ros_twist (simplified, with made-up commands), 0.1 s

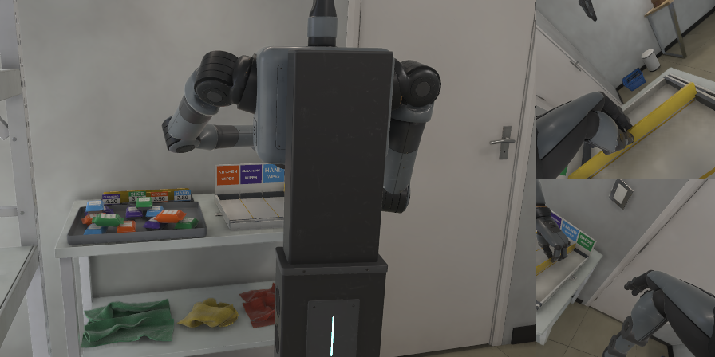R 424 -315 251, 0 0 -100, 100 0 0, 96, tips 17 -13 122, 29 106 123, 6 107 125, -18 107 121. L 551 -40 57, 0 -7 -100, -11 99 -7, 0, tips 16 -40 123, 24 -55 124, 6 -54 124, -13 -42 57. Base. Camera -1057 233 511, 97 -10 -24, -10 -99 2

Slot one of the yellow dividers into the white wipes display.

right_twist: {linear: {x: 0.000, y: 0.000, z: 0.000}, angular: {x: 0.00, y: 0.00, z: 0.00}}
right_gripper: {position: 0.096}
right_thumb: {thumb_x: 0.000, thumb_y: 0.000, thumb_z: 0.000}
right_index: {index_x: 0.000, index_y: 0.000, index_z: 0.000}
right_middle: {middle_x: 0.000, middle_y: 0.000, middle_z: 0.000}
right_ring: {ring_x: 0.000, ring_y: 0.000, ring_z: 0.000}
left_twist: {linear: {x: 0.004, y: 0.003, z: -0.035}, angular: {x: 0.00, y: 0.00, z: 0.00}}
left_gripper: {position: 0.000}
left_thumb: {thumb_x: 0.000, thumb_y: 0.000, thumb_z: 0.000}
left_index: {index_x: 0.000, index_y: 0.000, index_z: 0.000}
left_middle: {middle_x: 0.000, middle_y: 0.000, middle_z: 0.000}
left_ring: {ring_x: 0.000, ring_y: 0.000, ring_z: 0.000}
cmd_vel: {linear: {x: 0.000, y: 0.000}, angular: {z: 0.00}}
